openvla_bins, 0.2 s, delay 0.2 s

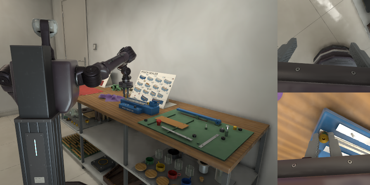R -109 27 1565, -1 97 23, 97 7 -22, 19. L -711 213 1573, -2 97 23, 100 1 7, 110. Base. Camera 1237, 2 -97 -23

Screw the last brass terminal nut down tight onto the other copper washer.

128 128 128 128 128 128 78 128 128 128 128 128 128 255 128 128 128
